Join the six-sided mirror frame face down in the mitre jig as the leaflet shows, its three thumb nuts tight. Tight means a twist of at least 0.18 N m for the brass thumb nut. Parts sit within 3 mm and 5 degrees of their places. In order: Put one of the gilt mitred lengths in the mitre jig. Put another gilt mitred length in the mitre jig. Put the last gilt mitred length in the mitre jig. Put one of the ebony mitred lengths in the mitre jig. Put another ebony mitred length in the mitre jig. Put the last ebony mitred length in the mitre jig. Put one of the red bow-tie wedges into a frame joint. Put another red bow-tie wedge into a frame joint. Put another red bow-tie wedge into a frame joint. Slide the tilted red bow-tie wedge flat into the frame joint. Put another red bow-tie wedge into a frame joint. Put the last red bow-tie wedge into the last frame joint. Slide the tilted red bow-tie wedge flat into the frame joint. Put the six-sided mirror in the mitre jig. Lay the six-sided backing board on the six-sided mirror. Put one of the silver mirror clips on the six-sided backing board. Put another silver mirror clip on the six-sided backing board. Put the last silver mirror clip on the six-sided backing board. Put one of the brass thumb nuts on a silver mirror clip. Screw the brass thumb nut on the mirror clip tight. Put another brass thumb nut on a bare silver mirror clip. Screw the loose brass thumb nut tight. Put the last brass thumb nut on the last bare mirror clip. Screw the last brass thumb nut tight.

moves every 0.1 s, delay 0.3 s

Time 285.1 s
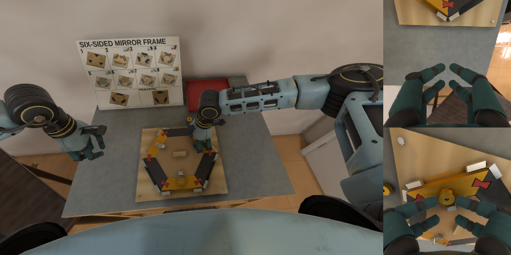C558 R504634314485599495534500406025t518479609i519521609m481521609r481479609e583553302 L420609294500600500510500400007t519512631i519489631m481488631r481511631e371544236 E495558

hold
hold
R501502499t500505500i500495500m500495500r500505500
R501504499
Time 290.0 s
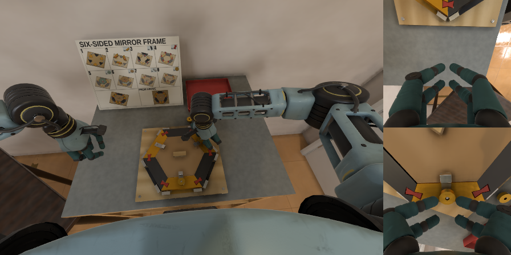C558 R513634319512599510436500577025t518479609i519521609m481521609r481479609e580564301 L420609294500600500510500400007t519512631i519489631m481488631r481511631e371544236 E495558

R489500500500428500500e506489500
R490500497500428500500e505490500
R490499495501428500500e504491500
R491499492500428501500e503491500
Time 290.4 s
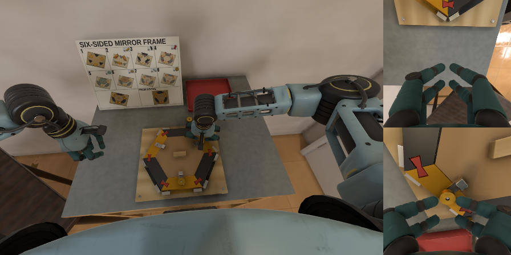C558 R509634320500599515400500502025t518479609i519521609m481521609r481479609e581560301 L420609294500600500510500400007t519512631i519489631m481488631r481511631e371544236 E495558

R492499491500428501500
R495500489500428500500
R497499489500429500500
R499499489500437500500
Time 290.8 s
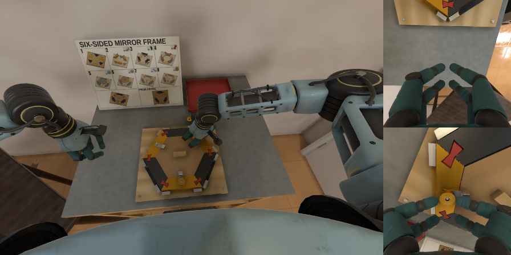C558 R505634319489599510433500426025t518479609i519521609m481521609r481479609e583556301 L420609294500600500510500400007t519512631i519489631m481488631r481511631e371544236 E495558

R500500491500448501500
R501500493500467501500
hold
hold
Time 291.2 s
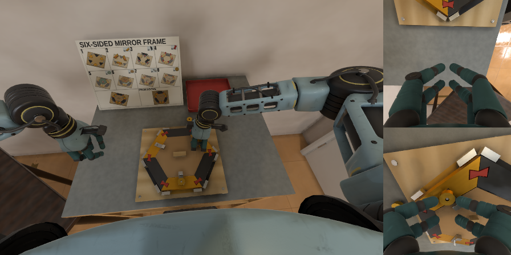C558 R503634315485599499506500400025t518479609i519521609m481521609r481479609e583555301 L420609294500600500510500400007t519512631i519489631m481488631r481511631e371544236 E495558

hold
hold
R501502499t500505500i500495500m500495500r500505500
R501504499
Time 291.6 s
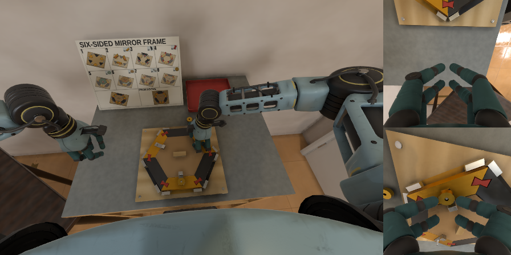C558 R504634314485599496526500404025t518479609i519521609m481521609r481479609e583555301 L420609294500600500510500400007t519512631i519489631m481488631r481511631e371544236 E495558

R501504499t500505500
R501503500500502500500t500500499i500499500m500499500r500501500
R501503502500514500500t500502498i500497498m500498498r500502498e498498501
R500502504500530500500m500498498
R501502507500548500500
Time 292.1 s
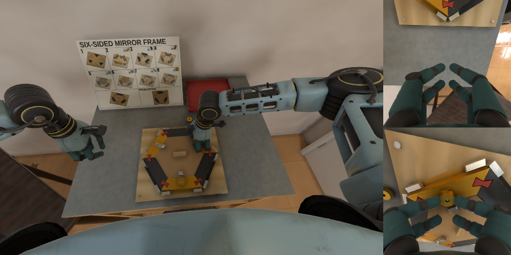C558 R504635314485599496526500403018t518483609i519518609m481516609r481483609e583555301 L420610294500600500510500400007t519512631i519489631m481488631r481511631e371544236 E495558

R503502510500562500500
R505502510500570500500
R507501510501573501500
R509501509501574501500e497507500
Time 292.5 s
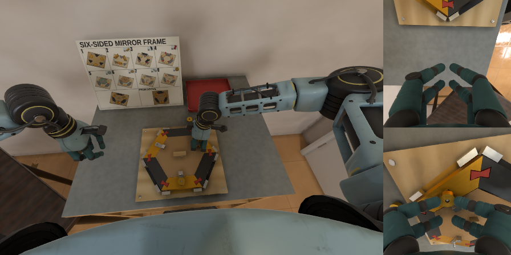C558 R504635316485599502489500401018t518483608i519518608m481515607r481485607e583555302 L420610294500600500510500400007t519512631i519489631m481488631r481511631e371544236 E495558

R511501507501574501500
R512501505500575500500
R513502502500575500500
R514502499500575500500
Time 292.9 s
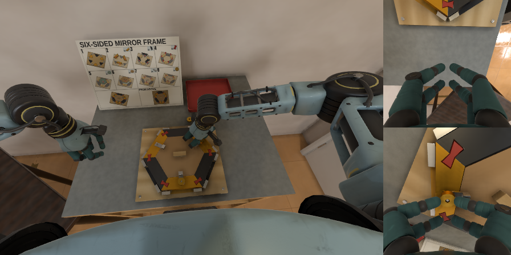C558 R506635320491599513418500443018t518483608i519518608m481515607r481485607e583557301 L420609294500600500510500400007t519512631i519489631m481488631r481511631e371544236 E495558

R513502497501574500500e493511500
R512501495501574499500
R511501492501574499500
R509501491501575499500
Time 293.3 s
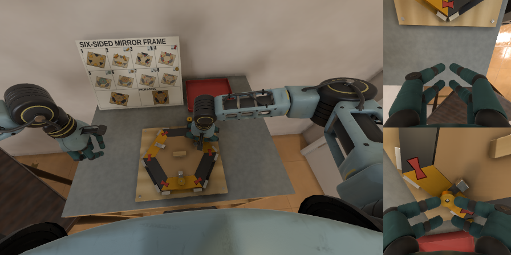C558 R510635320504599514403500526018t518483608i519518608m481515607r481485607e581561301 L420609294500600500510500400007t519512631i519489631m481488631r481511631e371544236 E495558

R507502489500575500500e497514497
R505502488500575500500
R503502487500574500500
R500502488500574499500
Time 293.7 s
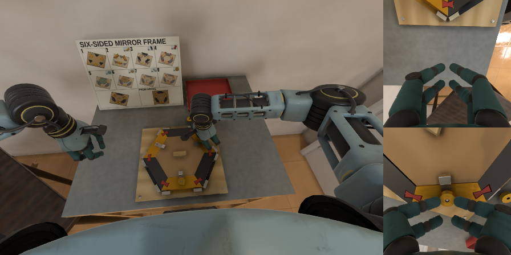C558 R513635318514599507457500590018t518483608i519518608m481515607r481485607e580565301 L420609294500600500510500400007t519512631i519489631m481488631r481511631e371544236 E495558

R498502488500574499500e501515494
R495502490500575499500e502513494
R493502491500573499500
R493502493499565500500
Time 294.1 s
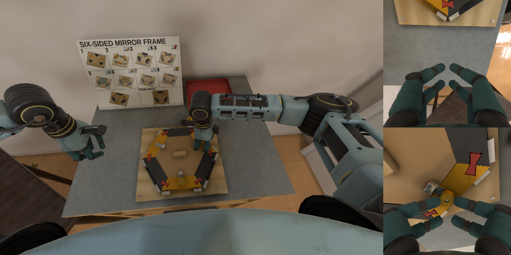C558 R513635313514599494542500591018t518483608i519518608m481515607r481485607e580570299 L420609294500600500510500400007t519512631i519489631m481488631r481511631e371544236 E495558

R494502495499553500500t500501500
R497501497500534500500i500499500
R499500498500518500500t500499500i500501500m500501500r500499500
R501499498t500497500i500503500m500503500r500497500
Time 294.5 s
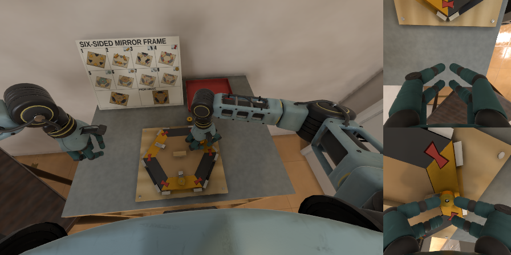C558 R510635311505599486595500533018t518483608i519517608m481515607r481485607e581574297 L420609294500600500510500400007t519512631i519489631m481488631r481511631e371544236 E495558

R502498499500500500500t500498500
R504497500500486500500
R506496501500471500500i500499500
R508497502500453500500i500499500e496488507
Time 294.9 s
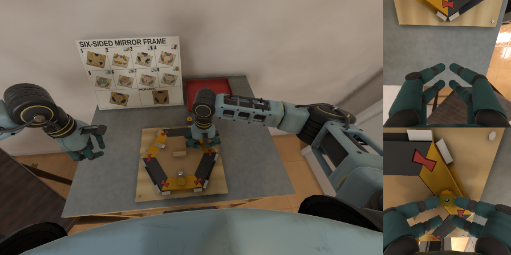C558 R509635310502599485599500511022t518481608i519519608m481516607r481484607e581576295 L420609294500600500510500400007t519512631i519489631m481488631r481511631e371544236 E495558

R510498504500440500500i500500501m500502501r500498501e495486508
R510499507500432500500t500499501i500501501m500503501e495485508
R508500508500429499500m500503502r500497502e495485508
R506500510500428499500i500501501
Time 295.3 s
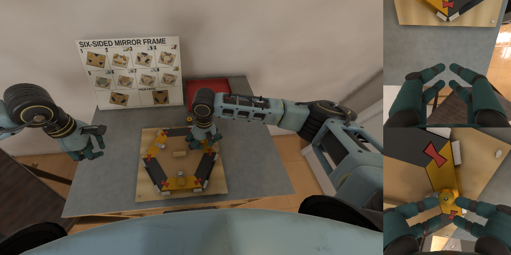C558 R511634311507599487588500547023t518480608i519519608m481517607r481482607e581575296 L420609294500600500510500400007t519512631i519489631m481488631r481511631e371544236 E495558

R504500510500428500500
R502499511500428500500
R499499511500428500500m500501500
R497499510500428500500e501485504
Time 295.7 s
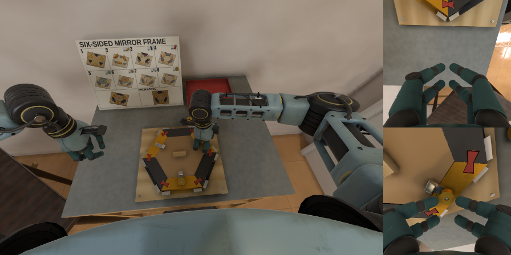C558 R514634314515599496525500597024t518479609i519520609m481520609r481480609e579569299 L420609294500600500510500400007t519512631i519489631m481488631r481511631e371544236 E495558

R494500509500428500500e504485503
R492499507500427500500e503484503
R491499505500427500500
R490499503500428500500
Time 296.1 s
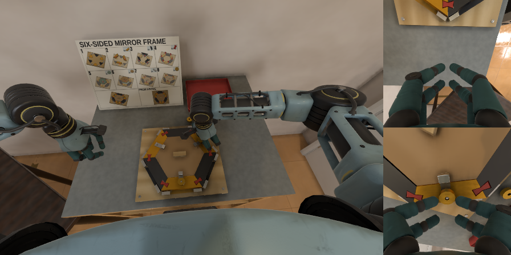C558 R513634318513599509443500582025t518479609i519520609m481521609r481479609e580565300 L420609294500600500510500400007t519512631i519489631m481488631r481511631e371544236 E495558

R489500501500428500500
R489500498500428500500e506490500
R490500496501428500500e505490500
R491499493500428501500e504490500
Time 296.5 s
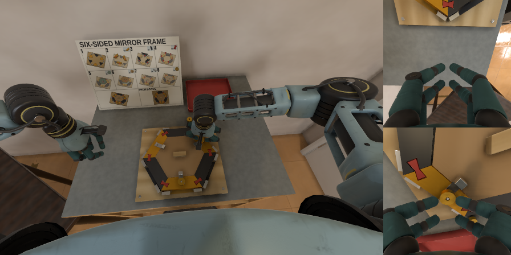C558 R509634320502599515401500511025t518479609i519521609m481521609r481479609e581561301 L420609294500600500510500400007t519512631i519489631m481488631r481511631e371544236 E495558

R492499491500428500500e504491500
R494499490500428500500e501491501
R496499489500429500500
R498500489500437501500
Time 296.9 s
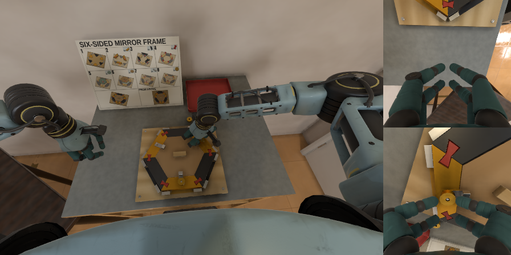C558 R505634319490599511427500432025t518479609i519521609m481521609r481479609e583557301 L420609294500600500510500400007t519512631i519489631m481488631r481511631e371544236 E495558

R500499491500449501500
R501500493500467501500
R501499496
hold
